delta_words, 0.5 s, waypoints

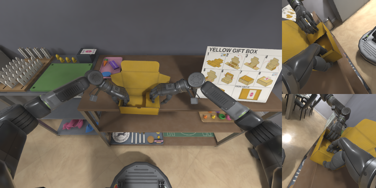R 90 508 365, -31 95 2, -95 -31 7, 39, tips 15 16 124, 21 68 125, 4 73 125, -12 75 122, -28 72 109. L -115 551 376, 0 100 0, -100 0 1, 5, tips 15 -38 124, 21 -58 125, 4 -59 125, -12 -60 120, -28 -60 109. Base. Head 0 49. Camera 1396, 0 77 63, 100 0 0

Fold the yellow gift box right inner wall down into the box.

R left 1 down 32 away 1 tipnear 1 tipright 17 close 8t500509500i500503500m500499500r500490500l500490500 L down 3 near 1 tipaway 0 close 5t500490497i500505498m500502499r500501500l500500500 B500500500 E499500
